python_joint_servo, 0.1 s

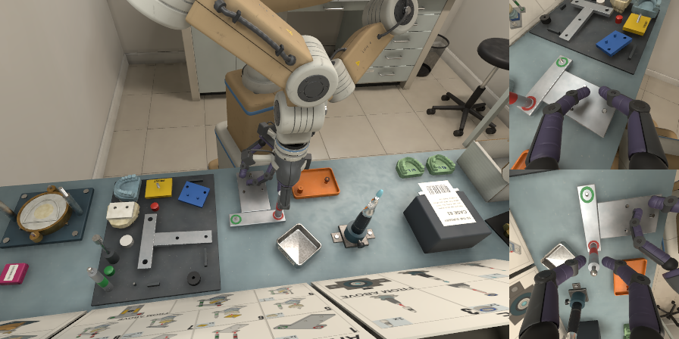R joints 82 7 -124 77 -55 0 10, 384 -149 93, -1 0 -100, -89 46 1, 23, tips 0 -20 146, 0 19 146. L joints 33 -6 -91 58 -13 -15 126, 271 -176 40, 15 -73 -67, -98 -20 0, 12, tips 0 15 146, 0 -14 147. Torso joints 709. Base. Camera 677 -377 630, -55 30 -78, 44 90 4
right.servo_j([1.432, 0.124, -2.159, 1.343, -0.956, -0.001, 0.166])
right.gripper.move(0.023)
right.move_thumb(0.000, -0.020, 0.146)
right.move_index(0.000, 0.019, 0.146)
left.servo_j([0.568, -0.100, -1.595, 1.018, -0.228, -0.261, 2.197])
left.gripper.move(0.012)
left.move_thumb(0.000, 0.015, 0.146)
left.move_index(0.000, -0.014, 0.147)
torso.move(0.709)
base.move(0.000, 0.000, 0.000)

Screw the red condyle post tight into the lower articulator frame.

right.servo_j([1.471, 0.093, -2.250, 1.359, -0.883, 0.037, -0.276])
left.servo_j([0.568, -0.102, -1.595, 1.013, -0.227, -0.258, 2.196])
